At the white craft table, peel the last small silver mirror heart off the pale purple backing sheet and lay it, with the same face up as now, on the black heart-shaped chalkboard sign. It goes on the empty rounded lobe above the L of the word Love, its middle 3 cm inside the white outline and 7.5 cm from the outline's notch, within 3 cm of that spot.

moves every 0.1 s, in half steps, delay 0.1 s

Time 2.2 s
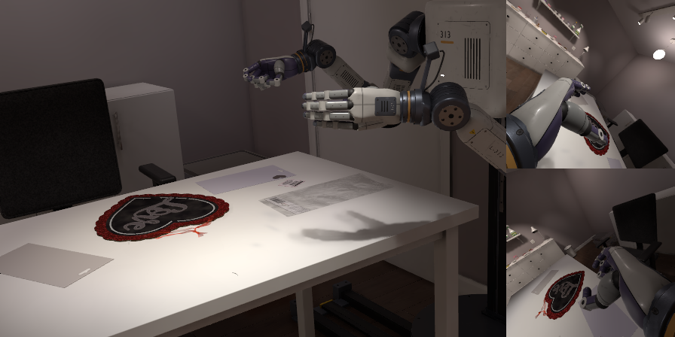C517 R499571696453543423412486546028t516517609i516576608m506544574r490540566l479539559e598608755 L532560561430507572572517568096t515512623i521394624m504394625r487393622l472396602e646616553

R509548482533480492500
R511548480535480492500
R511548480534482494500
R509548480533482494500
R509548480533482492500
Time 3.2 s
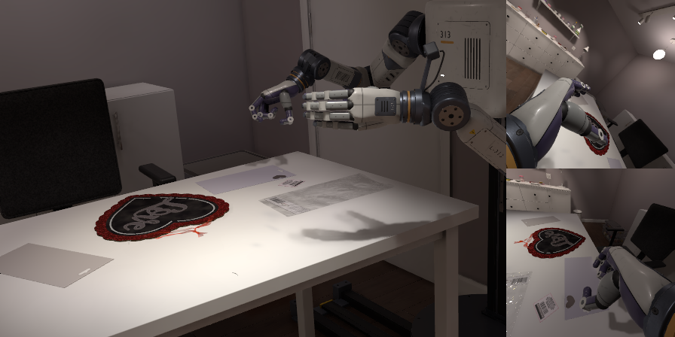C517 R506599686483587453402482503028t516517607i516577607m506544574r490540567l479539560e590589769 L532560561430507572571517568096t515512623i521394624m504394625r487393622l472396602e646616553

R509550480535480492500
R510550478534480494500
R509550480533482494500
R509550480531482491500
R507548481529484493500e421418492
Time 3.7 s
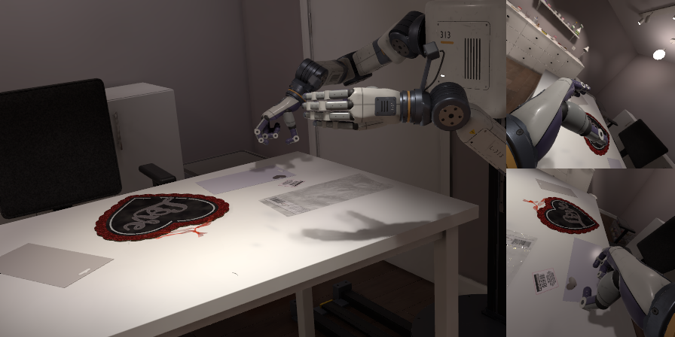C517 R509613682495598480402491481028t516517607i516577607m506544574r490540567l479539560e576576771 L532560561430507571571517568096t515512623i521394624m504394625r487393622l472396602e646616553

R505542487526486494500e432436485
R504532493519490497500e461482484
R503520495513492497500e483518485
R503512497507496498500
R502506499502498499500
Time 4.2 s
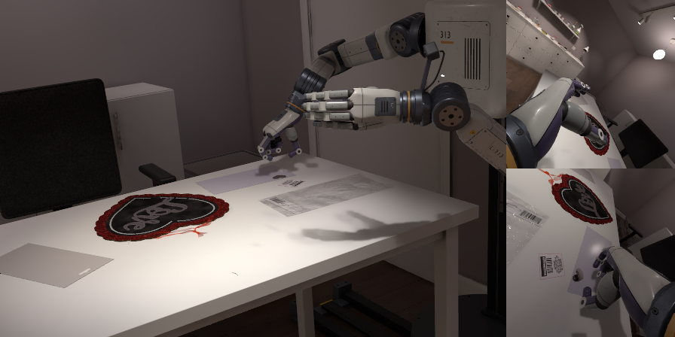C517 R510622680499600499405499470028t516517607i516577607m506544574r490540567l479539560e562566767 L532560561430507572571517568096t515512623i521394624m504394625r487393622l472396602e646616553

hold
R500502500
hold
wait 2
R496512491
R490524483
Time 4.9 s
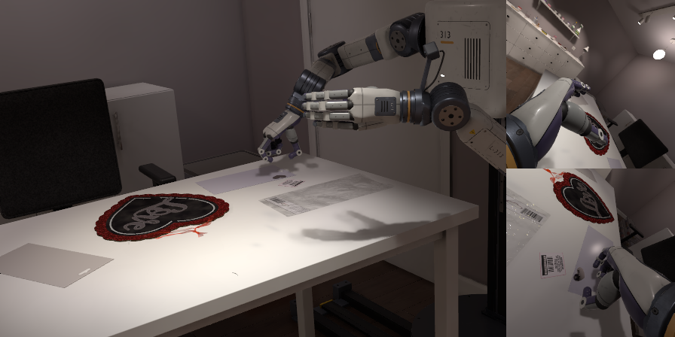C517 R510623680500600499405500470028t516517607i516577607m506544574r490540567l479539560e562568767 L532560561430507572571517568096t515512623i521394624m504394625r487393622l472396602e646616553

R488532481
R491536485
R496534491502502500500
R499528496
R499524498500500500500
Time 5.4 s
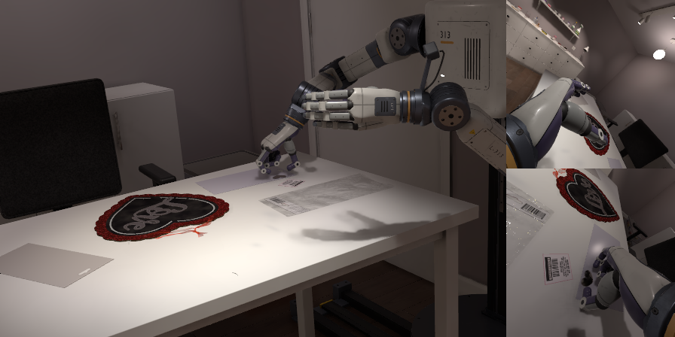C517 R508631676500600500405500470028t516517607i516577607m506544574r490540567l479539560e562580762 L532560561430507572571517568096t515512623i521394624m504394625r487393622l472396602e646616553

R498520501
hold
Rt500499500
R500510500
Rt499498501
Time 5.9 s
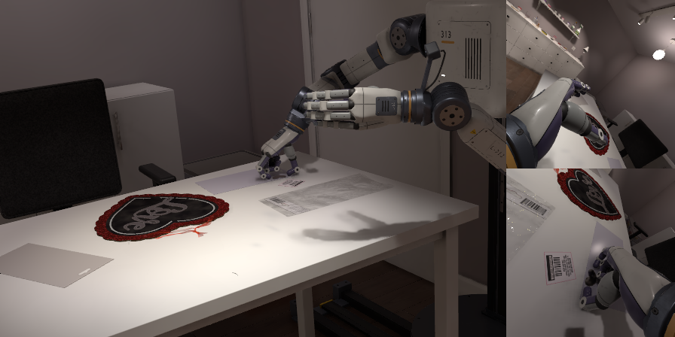C517 R508633676499600500405499470028t516518606i516577607m506544574r490540567l479539560e563582761 L533560561430507572571517568096t515512623i521394624m504394625r487393622l472396602e646616553

Rt500504500i500496501
Rt500505500
Rt501505500i501495501
R501510502i501495500
Rt501502500i501496500
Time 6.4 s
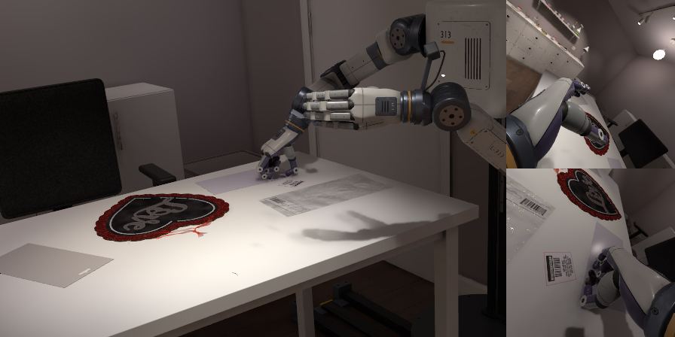C517 R507634676499600500405499470022t516521606i517573607m506544574r490540567l479539560e563583761 L532560561430507572571517568096t515512623i521394624m504394625r487393622l472396602e646616553

Rt500497501i500496501
Rt500497501i500500501
Rt499500500i500498500m500500499r500500498l500500499
Rt500502500i500498500m500500497r500500497l501500497
hold
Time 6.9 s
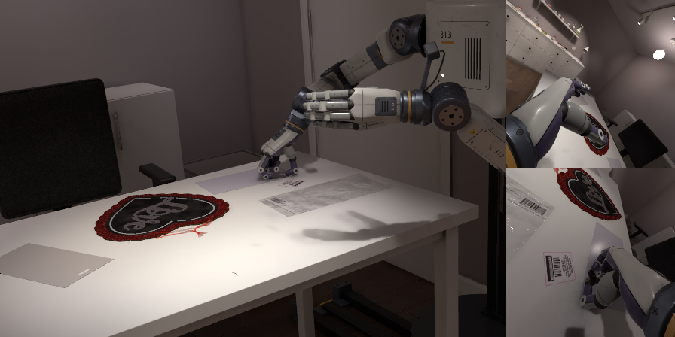C517 R507634676499600500405499470021t516521606i517570607m506544574r490540566l478539559e563583761 L532560561430507572571517568096t515512623i521394624m504394625r487393622l472396602e646616553

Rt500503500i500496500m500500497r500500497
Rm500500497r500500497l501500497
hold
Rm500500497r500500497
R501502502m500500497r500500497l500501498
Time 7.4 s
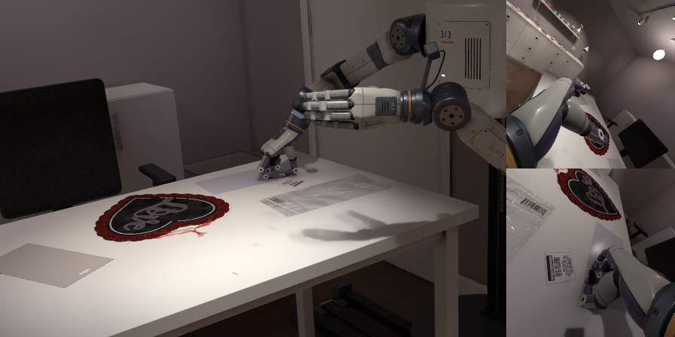C517 R508633676499600500405499470020t516522606i517570607m506544569r490540561l479539555e563583761 L533560561430507572571517568096t515512623i521394624m504394625r487393622l472396602e646616553

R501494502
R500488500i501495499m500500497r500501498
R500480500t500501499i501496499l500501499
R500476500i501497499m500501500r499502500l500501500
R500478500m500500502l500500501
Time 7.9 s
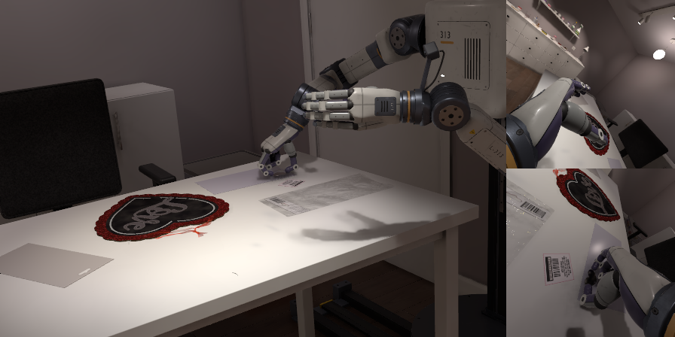C517 R508631676500600500405500470020t517522607i517570608m506544565r490540558l479541553e562581762 L532560561430507572571517568096t515512623i521394624m504394625r487393622l472396602e646616553

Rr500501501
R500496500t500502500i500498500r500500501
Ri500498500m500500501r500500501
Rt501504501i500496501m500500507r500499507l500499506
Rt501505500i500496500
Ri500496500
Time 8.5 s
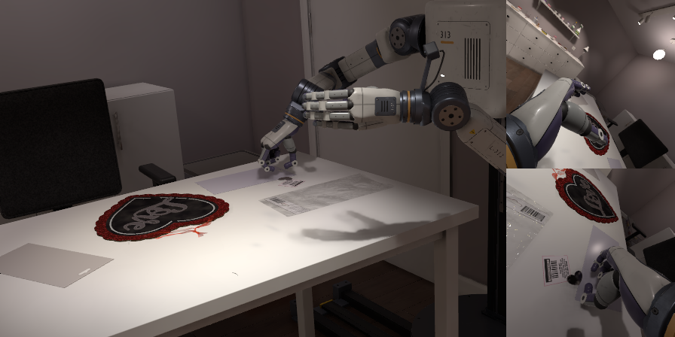C517 R508628676500600500405500470015t517525606i518565607m506544569r490541561l478540555e562580762 L532560561430507572571517568096t515512623i521394624m504394625r487393622l472396602e646616553

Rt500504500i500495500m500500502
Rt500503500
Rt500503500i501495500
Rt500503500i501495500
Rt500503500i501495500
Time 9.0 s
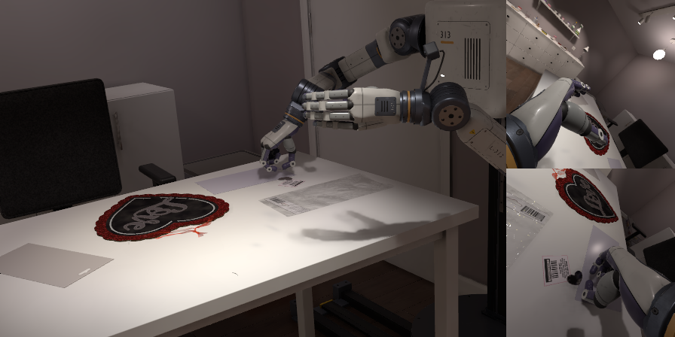C517 R508628676500600500405500470005t517531606i518559608m506543574r490540566l478539560e562580762 L532560561430507572571517568096t515512623i521394624m504394625r487393622l472396602e646616553

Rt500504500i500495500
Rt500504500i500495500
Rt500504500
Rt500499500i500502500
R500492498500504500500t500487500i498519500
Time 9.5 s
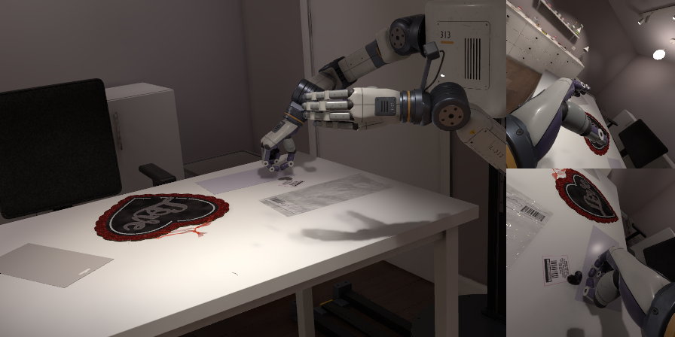C517 R508628676500600500405500470000t517536607i519552608m506543574r490540566l478539560e562580762 L532560561430507572571517568096t515512623i521394624m504394625r487393622l472396602e646616553

R502482499500512500500t497480501i497525500
R507480496500520500500i497520499
R510484494500528500500t499490500i499510499
R513488491500532500500
R513490491500534500500
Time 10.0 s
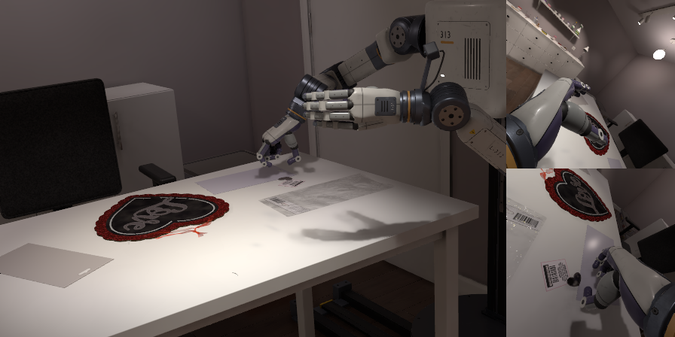C517 R509625675500600500401500484027t515517607i516576608m506544574r490540566l478539560e561584759 L532560561430507572571517568096t515512623i521394624m504394625r487393622l472396602e646616553

R515492491500534500500
R517496492502532500500
R515498491502530500500
R513498491500526498500
R510500492500520498500
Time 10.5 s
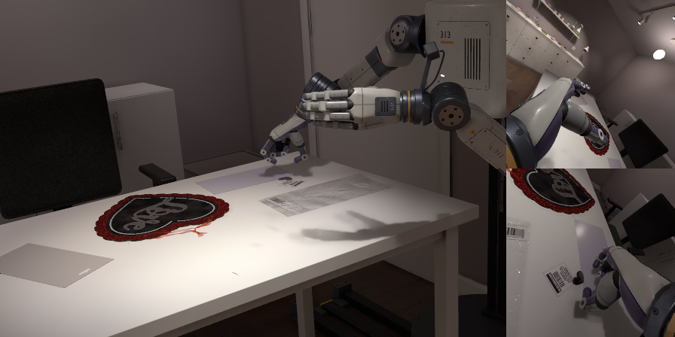C517 R513623673499600500401499514029t516516607i516577608m506544574r490540566l478539560e559596748 L532560561430507572571517568096t515512623i521394624m504394625r487393622l472396602e646616553

R507500496500512500500
R504502499500506500500
R500500500
hold
hold
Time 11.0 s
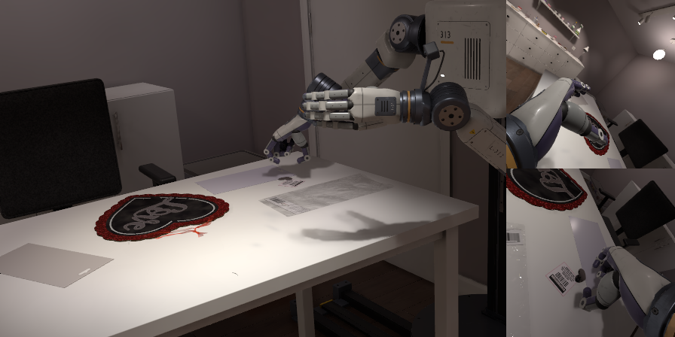C517 R515623672500600500403500524029t516516607i516577608m506544574r490540566l478539560e558600744 L532560561430507572571517568096t515512623i521394624m504394625r487393622l472396602e646616553

R492512498500504500500
R485524494500506500500
R483534494500506500500
R487536495500506500500
R494534499
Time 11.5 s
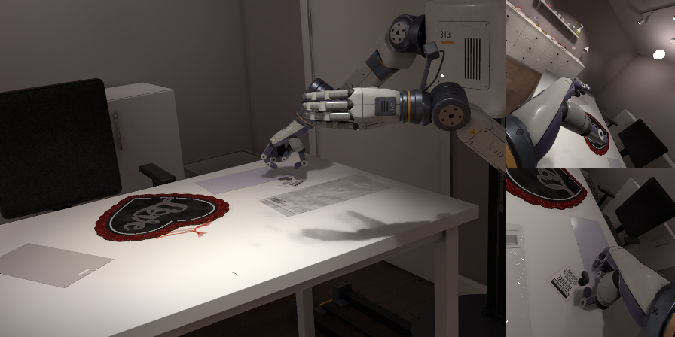C517 R512627671500600500404500528029t516516607i516577608m506544574r490540566l478539560e558602742 L532560561430507572571517568096t515512623i521394624m504394625r487393622l472396602e646616553

R498528500500502500500e504502501
R500522500
R500518500
R500512500
hold
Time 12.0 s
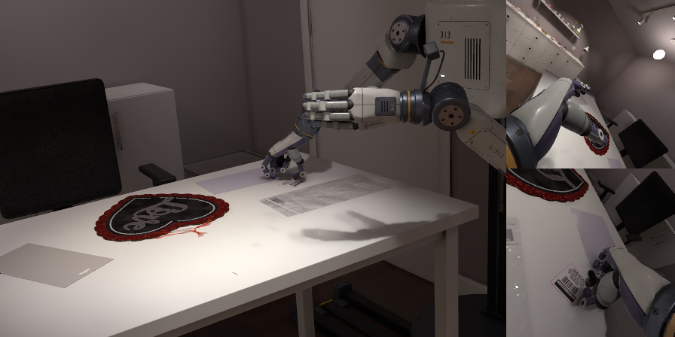C517 R511633671500600500404500530029t516516607i516577607m506544574r490540566l478539560e560603742 L532560561430507572571517568096t515512623i521394624m504394625r487393622l472396602e646616553

Ri499501501
hold
Rt501500500
Rt501502500i500497501
Rt501505500i500495501
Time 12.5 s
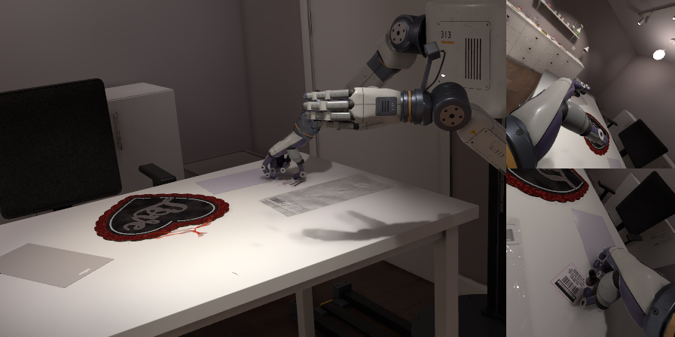C517 R511633671500600500404500530029t515516607i516577607m506544574r490540566l478539560e560603742 L533560561430507572571517568096t515512623i521394624m504394625r487393622l472396602e646616553

hold
Rt501505500i501495501
Ri501495501
hold
Ri500496501
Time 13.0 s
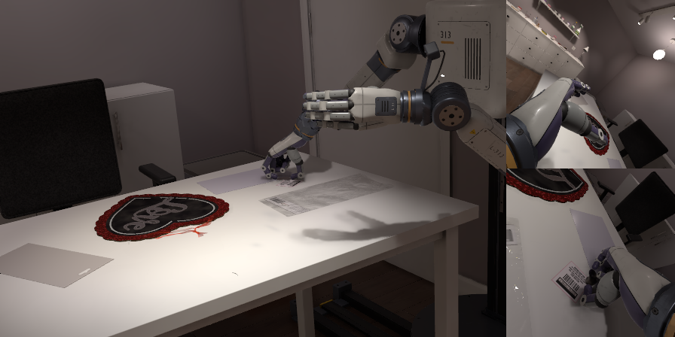C517 R511634671499600500405499530020t516522606i517571607m506544574r490540566l478539560e560603742 L532560561430507572571517568096t515512623i521394624m504394625r487393622l472396602e646616553

Rt500499500i500499500r500500499l501500499
Rt500503499i500496499m500500497r500500497l501500497
Ri500495499
Rm500500497r500500497
Rm500500497r500500497l500500498
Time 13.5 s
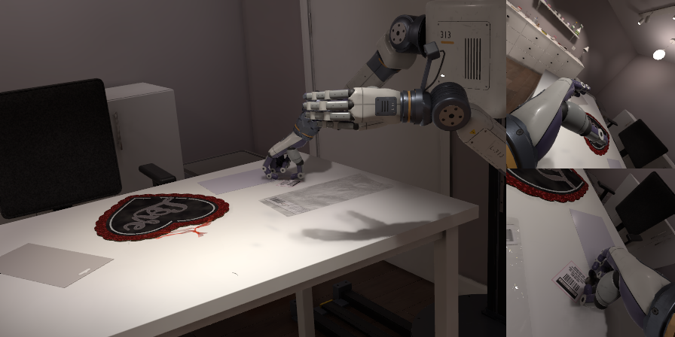C517 R511634671499600500405499530020t517522606i517570607m506544572r490540564l479539558e560603742 L532560561430507572571517568096t515512623i521394624m504394625r487393622l472396602e646616553

hold
Rm500500497r500500497l500500498
R502502500m500500497r500500497l501501498
R502496500
R502488500i501495499m500500497r500501498l500501498
R500482500
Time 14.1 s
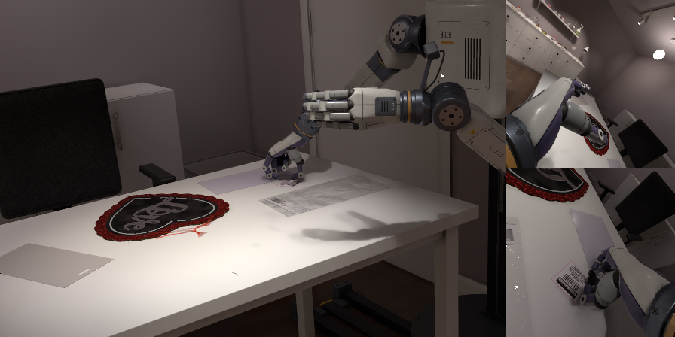C517 R511633671500600500404500530020t517522607i517570607m506544567r490540559l479540554e560603742 L532560561430507572571517568096t515512623i521394624m504394625r487393622l472396602e646616553

R500478500
R500478500t500503499m500501499r499501499l500501499
R500484500
hold
hold
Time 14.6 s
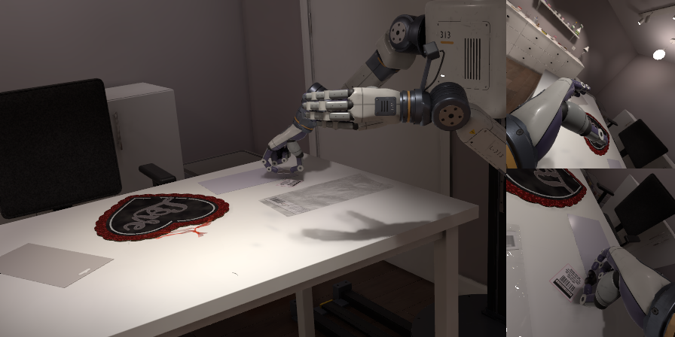C517 R511628671500600500404500530020t517522607i517570608m506544564r490542558l478541552e558602741 L532560561430507572571517568096t515512623i521394624m504394625r487393622l472396602e646616553

R500500500
R498500500
R487492486500496500500
R470484472500490500500
R452478453500484500500
R437478439500482500500
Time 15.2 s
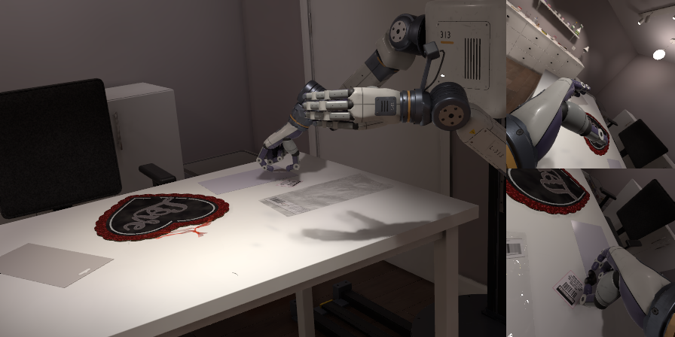C517 R507626667500600500403500525020t517522607i517570608m506545564r490542558l478542552e556602738 L532560561430507571571517568096t515512623i521394624m504394625r487393622l472396602e646616553

R429482432500480502500
R429488432500478502500e457490442
R429492432500478500500e459486442
R427492430500478500500e462486439
R427498430500478502500e466488438
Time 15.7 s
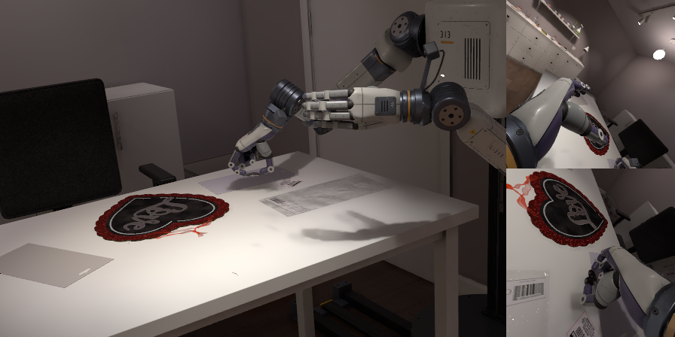C517 R489622649501600501400500506020t517522607i517570608m506545564r490542558l478542552e544601722 L532560561430507571571517568096t515512623i521394624m504394625r487393622l472396602e646616553

R429502430500480502500e470486439
R429504430498480501500
R429506432498478501500
R429514432498478501500
R430522433500480502500
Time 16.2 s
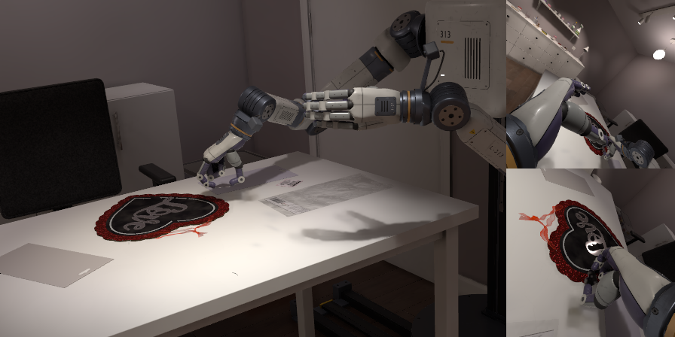C517 R470623630500600500401500486020t517522607i517570608m506545564r490542558l478542552e536597705 L532560561430507571571517568096t515512623i521394624m504394625r487393622l472396602e646616553

R441528442500484502500
R454530455500488502500
R471532474
R485530488
R493524494
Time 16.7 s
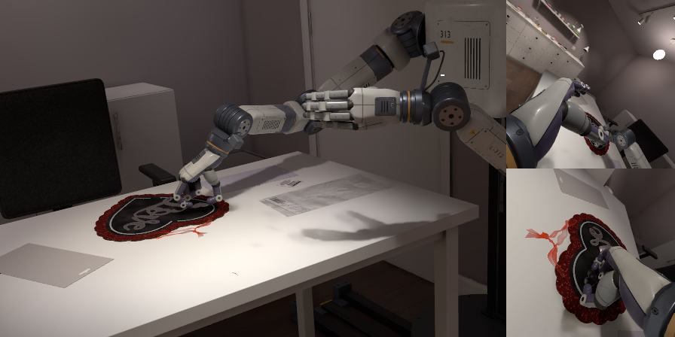C517 R458630618500600500403500476020t517522607i517570608m506545564r490542558l478542552e533592689 L532560561430507572571517568096t515512623i521394624m504394625r487393622l472396602e646616553

R498516500500500500500
R500510500
hold
hold
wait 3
R502504500
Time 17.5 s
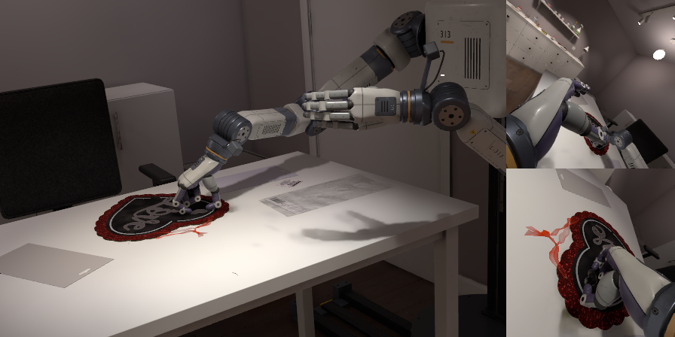C517 R457633617500600500403500476020t517522607i517570608m506545564r490542558l478542552e534593688 L532560561430507572571517568096t515512623i521394624m504394625r487393622l472396602e646616553

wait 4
Rt500502499i500497499
Rt500501500i500499500
Rt500498500i500502500
Rt499496500i500504500
Rt498495500i500505500
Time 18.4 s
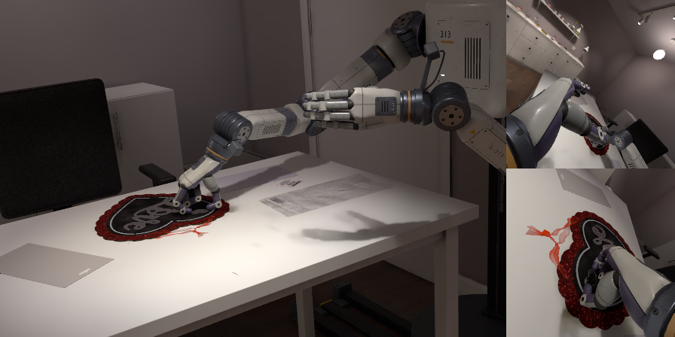C517 R457633617500600500403500476021t517522607i517570607m506545564r490542558l478542552e534593688 L532560561430507572571517568096t515512623i521394624m504394625r487393622l472396602e646616553

hold
Ri499503501
Rt500497501i499502501
R500500500t501497501
R500492500t502497500
R500480502498500501500t501498500
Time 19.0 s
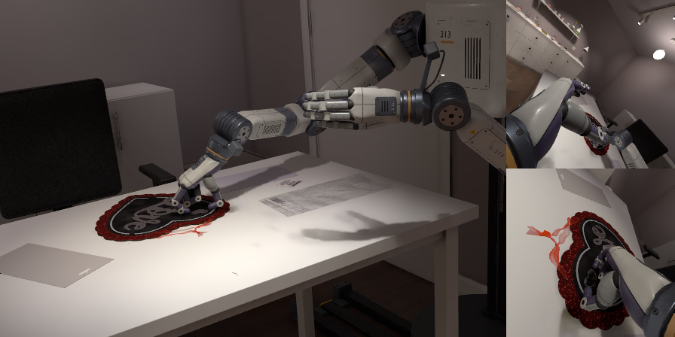C517 R457633617500600500403500476028t515517607i516575608m506545564r490542558l478542552e534593688 L532560561430507572571517568096t515512623i521394624m504394625r487393622l472396602e646616553

R501462502496500509500t501501500m500499502r500500502l500500502
R507450504492500516500m500499505r500499504l500498504
R515440508488500522500t500502500m500499507l500499503e504510550
R522438512487500526500t500501499m500500506l501498503
R528438513485500527500m500500505r500500502l501499503
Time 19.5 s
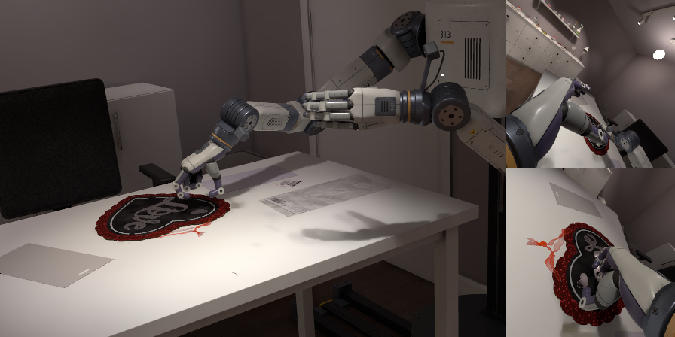C517 R459622618489599494404488476028t517517607i516576608m506543569r490541561l478540555e534594694 L532560561431507572572517568096t515512623i521394624m504394625r487393622l472396602e646616553

R531440516484500529500
R535444517484498529500r500500502
R539446518484498529500m500500501r500500502l500500502
R540448521487500528500r500500502
R538454520487500526500r500500502
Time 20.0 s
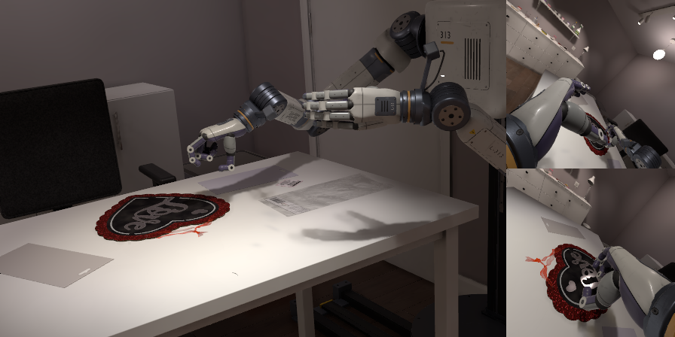C517 R466606622464591480411460479027t517517606i516576608m506543574r490541564l478539558e538599709 L532560561431507572572517568096t515512623i521394624m504394625r487393622l472396602e646616553

R532464519488500522500
R526476513492500516500e515504529
R513488505
hold
hold
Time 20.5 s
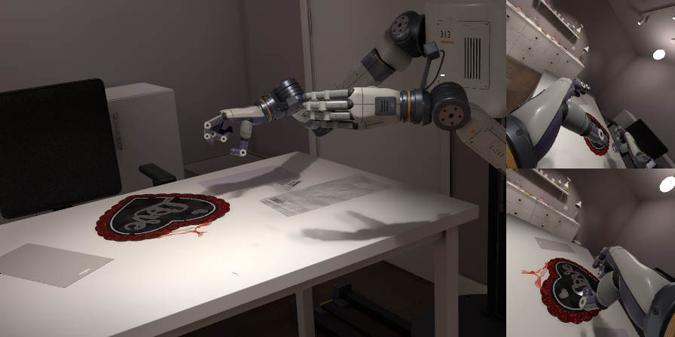C517 R473597626449582473419444484027t517517606i516576608m506543574r490541566l478539560e543601718 L532560561430507572572517568096t515512623i521394624m504394625r487393622l472396602e646616553

hold
hold
hold
hold
hold
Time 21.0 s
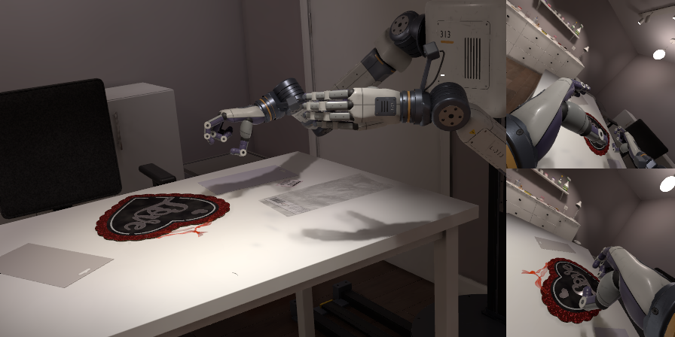C517 R473597626449582473419444483027t517517606i516576608m506543574r490541566l478539560e543601717 L532560561430507572572517568096t515512623i521394624m504394625r487393622l472396602e646616553

hold
hold
hold
hold
hold
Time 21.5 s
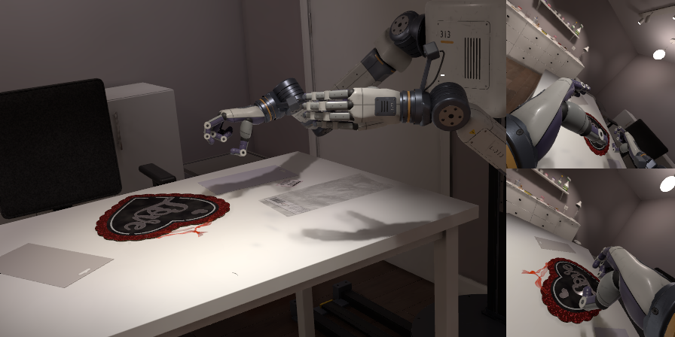C517 R473597626449582473419444483027t517517606i516576608m506543574r490541566l478539560e543601717 L532560561430507572571517568096t515512623i521394624m504394625r487393622l472396602e646616553

done
